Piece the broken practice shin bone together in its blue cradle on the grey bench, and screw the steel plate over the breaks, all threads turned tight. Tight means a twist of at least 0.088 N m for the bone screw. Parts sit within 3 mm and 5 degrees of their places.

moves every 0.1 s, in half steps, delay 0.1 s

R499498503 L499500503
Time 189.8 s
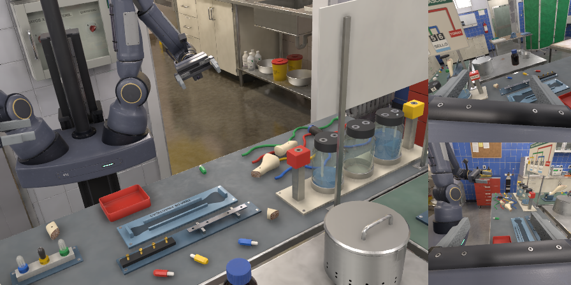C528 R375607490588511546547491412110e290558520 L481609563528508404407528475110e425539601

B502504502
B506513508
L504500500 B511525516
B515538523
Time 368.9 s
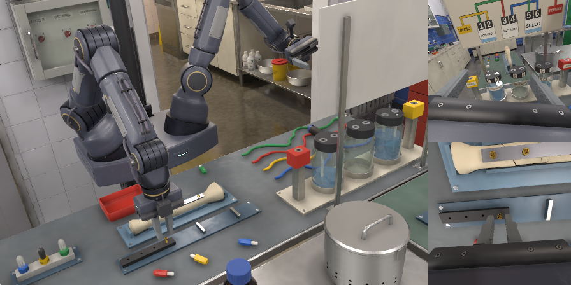C528 R453676460500600500586500551020e422562507 L580611591548508413415527456110e506547621

R499512503
R499514503
R498510501
hold
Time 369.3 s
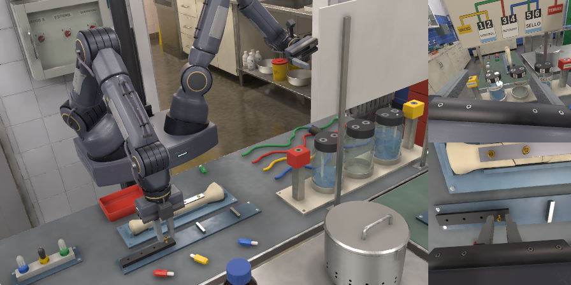C528 R453678460500600500586500551020e423563506 L581611591548508413415527456110e506547621

hold
hold
R496500500501500502480
hold
hold
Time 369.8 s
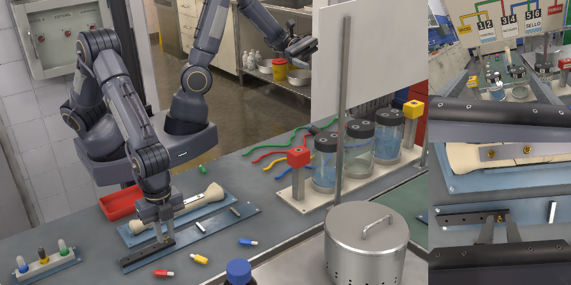C528 R453679460499600500586500551020e423564506 L581611591548508413415527456110e506547621

hold
hold
hold
R498488501499496498500
R497468499500486500500
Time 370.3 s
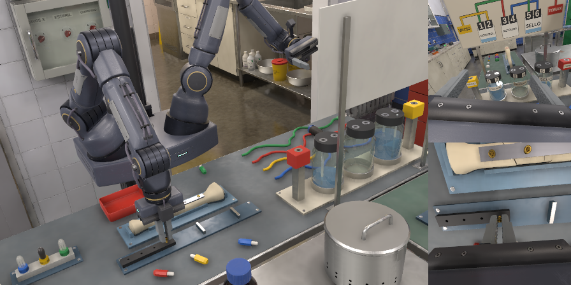C528 R453679460499600500586500551008e423564506 L581611591548508413415527456110e506547621

R497454504500462500500
R501452511500432500500
R503460521500408500500
R507476532501398502500
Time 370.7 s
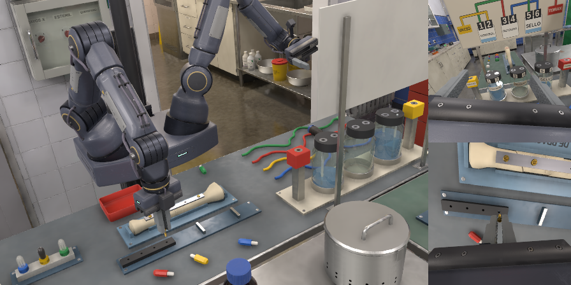C528 R453672460500600500573500568008e418559507 L581611591548508413415527456110e506547621

R510488539500396500500e479488503
R511496541500394500500
R510498544500390500500
R509500540500394500500
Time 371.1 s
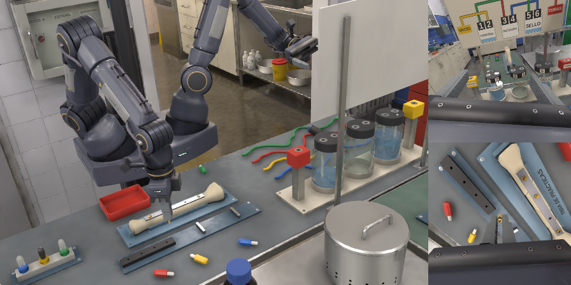C528 R456667467499600500506500600008e412557508 L581611591548508413415527456110e506547621

R508500539502394499500
R509500538503394501500
R510498539500392500500
R509498542500392500500
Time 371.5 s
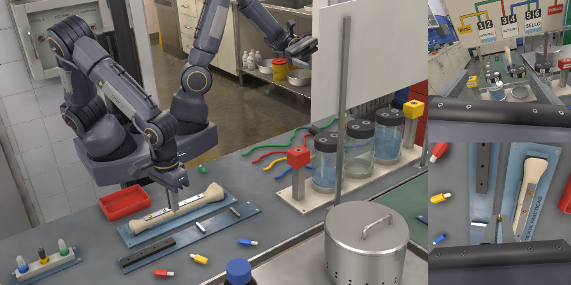C528 R458667476499600500432500573008e408557505 L581611591548508413415527456110e506547621

R509500542502392499500
R510500544502392499500
R510500544500396500500
R509500542500406500500e501504497
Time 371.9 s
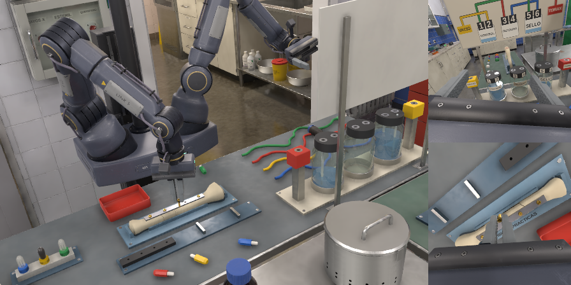C528 R461667485499600500400499500008e404557503 L581611591548508413415527456110e506547621

R508508539500420500500
R508516530502438499500
R502516519502460499500
R499508507500482500500
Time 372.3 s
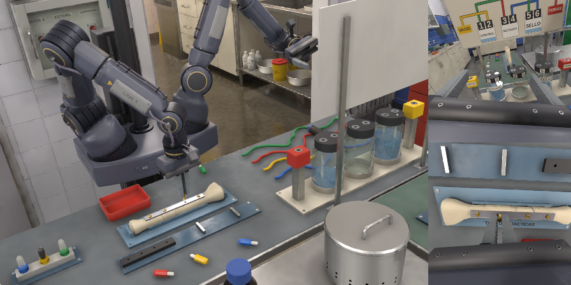C528 R464669494499600500424499435008e405559501 L581611591548508413415527456110e506547621

hold
R498498501500500500500
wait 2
R498500501
R496502502499500498500
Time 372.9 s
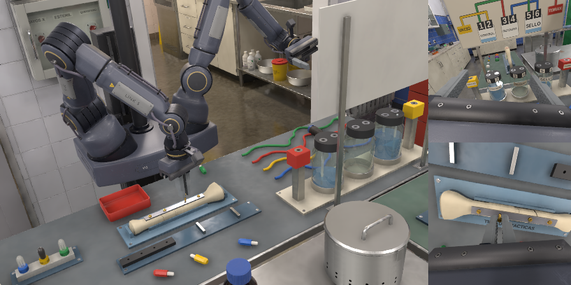C528 R464670495499600500430499429008e406560501 L581611591548508413415527456110e506547621

R496504502
R496506500
R497506499
R499504498
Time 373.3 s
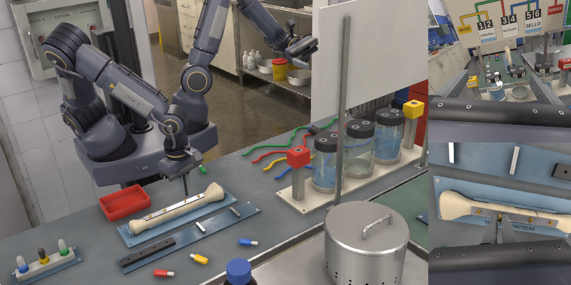C528 R464671495500600500430500429008e406560501 L581611591548508413415527456110e506547621

R500504500
R498506501
R498508501
R498510501
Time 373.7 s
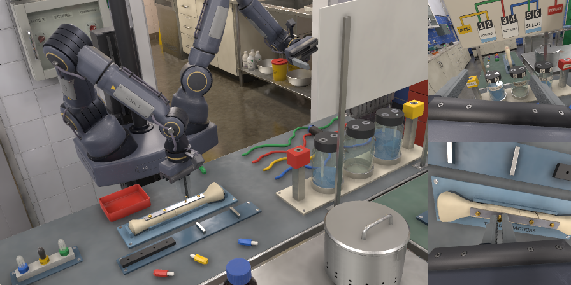C528 R464673495500600500430500429008e407561500 L581611591548508413415527456110e506547621

R498510501
R497510499
R497506499
R497498499
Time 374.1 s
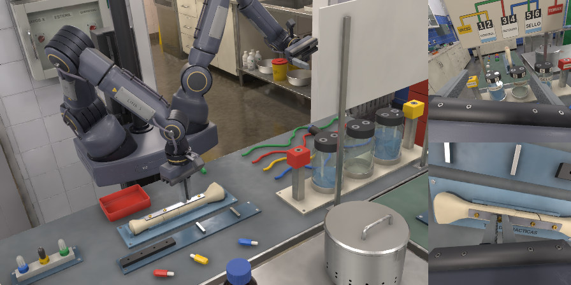C528 R464674495500600500430500429008e408562499 L581611591548508413415527456110e506547621

hold
hold
hold
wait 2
R497500499500546500500
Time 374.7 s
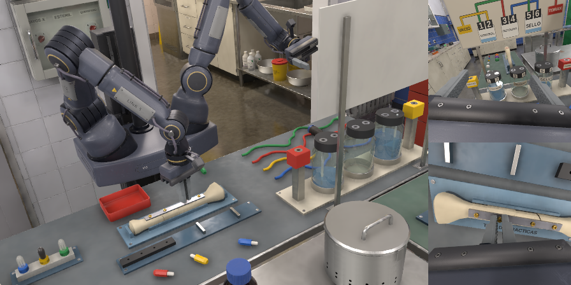C528 R464674495500600500430500429008e408562499 L581611591548508413415527456110e506547621

R497500499499592498500
R497500499497610499500
R497500499498612501500
R498500501500612500500
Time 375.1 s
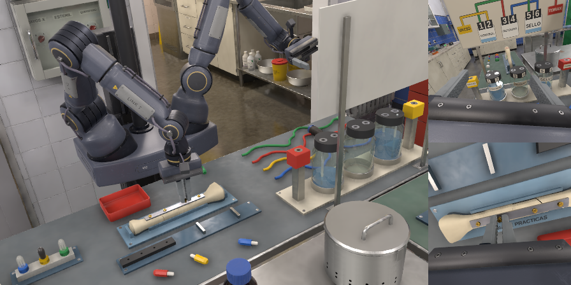C528 R464674495500600500403500475008e410559503 L581611591548508413415527456110e506547621

R498500501499612498500
R498500501499612498500e527486538
R498500501500610500500
R497500499500610500500
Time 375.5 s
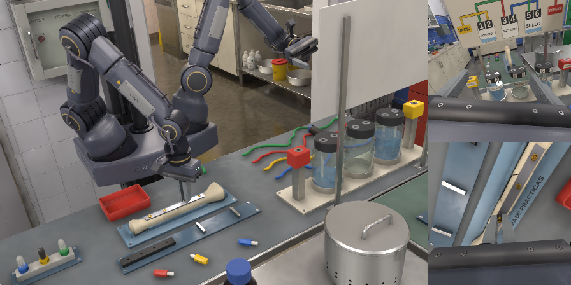C528 R464674495500600500417500556008e415556510 L580611591548508413415527456110e506547621

R497500499499612498500
R497500499499612498500
R497500499500610500500
R497500499500612500500
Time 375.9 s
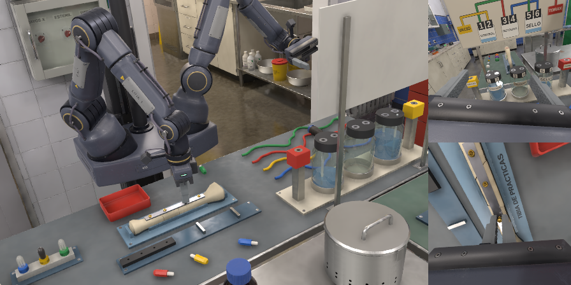C528 R464675495500600500486500599008e421555517 L581611591548508413415527456110e506547621

R497500499499610498500e532498542
R497500499499610498500
R497500499498612501500
R497500499498610501500
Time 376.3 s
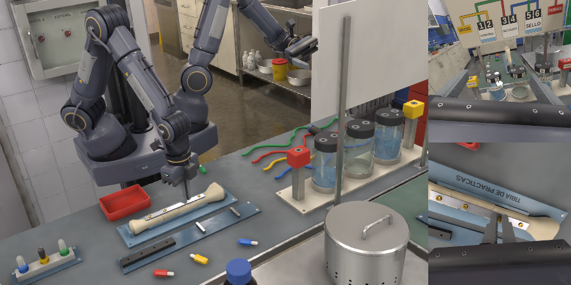C528 R464675495500600500564500576008e427554526 L581611591548508413415527456110e506547621

R497500499499612498500
R497500499499612498500
R496500500500610500500
R496500500500610500500
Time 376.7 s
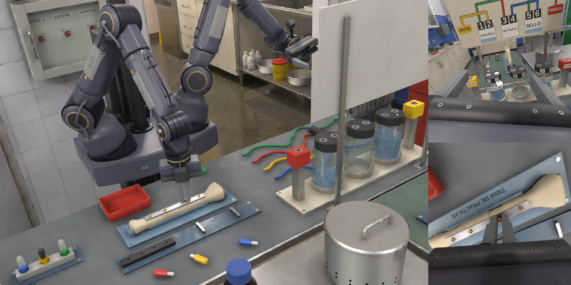C528 R464675495500600500600500503008e433555534 L581611591548508413415527456110e506547621

R497500499500614500500
R497500499499610498500e536522547
R498500501499612498500
R496500502498612501500
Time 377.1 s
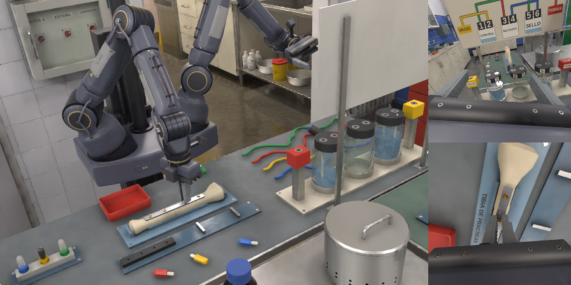C528 R464675495500600500577500436008e440559543 L581611591548508413415527456110e506547621

R496500500500612500500
R498500501499612498500
R496500502499614498500
R496500502500612500500
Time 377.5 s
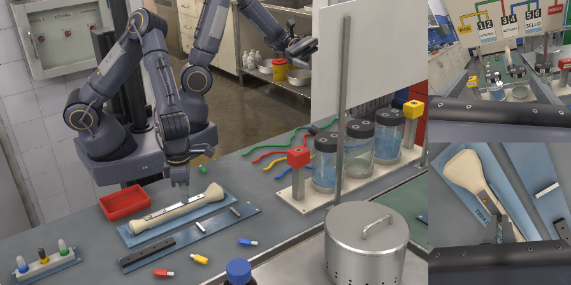C528 R464675495500600500494500400008e447565552 L581611591548508413415527456110e506547621

R496500502500604500500
R498500501500562500500
R498500501500524500500
hold
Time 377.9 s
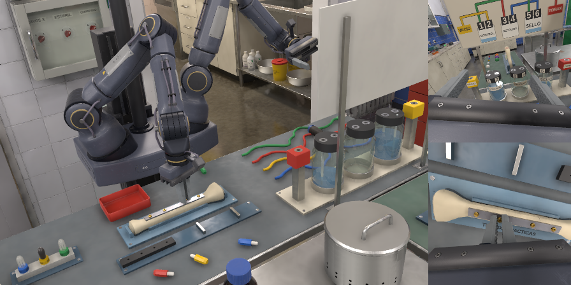C528 R464675495500600499431500427008e452570558 L581611591548508413415527456110e506547621

hold
R497500499500500500510
R497500499500500500509e504506503
hold
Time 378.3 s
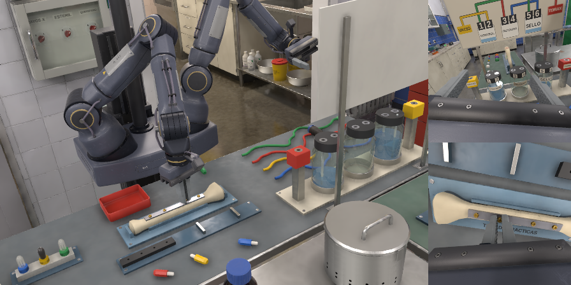C528 R464675495500600500430500429008e452571557 L581611591548508413415527456110e506547621

hold
R496500502500492500500
R496500502500454500500
R498498501500412500500
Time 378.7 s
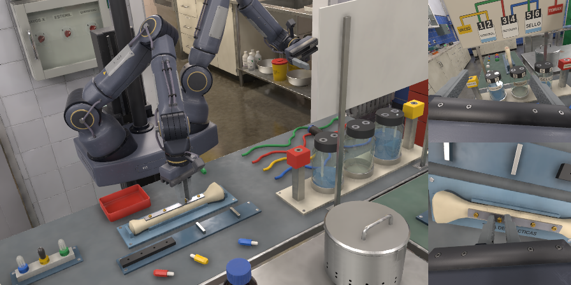C528 R464675495500600500434499424017e453571558 L581611591548508413415527456110e506547621

R498498501500390500500
R498498501500388500500e473470467
R496498502500388500500
R498498501500390500500
